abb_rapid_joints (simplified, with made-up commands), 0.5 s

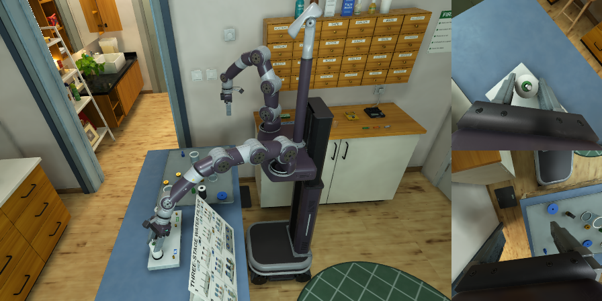R joints 37 0 12 118 0 49 -37, 300 -368 301, 0 0 -100, 0 100 0, 94. L joints 22 74 -1 50 -23 28 -142, 668 477 109, 39 36 -85, 67 -74 0, 46. Torso joints 805. Base. Camera 308 1186 1111, 2 -81 -59, -100 2 -6
T_ROB_R: MoveAbsJ [37.2,0.4,12.0,118.0,0.3,49.4,-37.4], v10, fine, tool0;
T_ROB_R: g_MoveTo 94.0;
T_ROB_L: MoveAbsJ [22.0,74.4,-0.8,50.2,-23.1,27.7,-142.1], v10, fine, tool0;
T_ROB_L: g_MoveTo 46.2;
Set_torso [804.7];
Set_base [0.0,0.0,0.0];

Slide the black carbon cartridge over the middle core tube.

T_ROB_R: MoveAbsJ [37.3,0.4,12.0,118.1,0.3,49.4,-37.5], v10, fine, tool0;
T_ROB_L: MoveAbsJ [21.7,71.2,-0.3,52.9,-23.3,27.9,-141.8], v30, fine, tool0;
T_ROB_L: g_MoveTo 50.4;
Set_base [0.1,0.0,0.0];
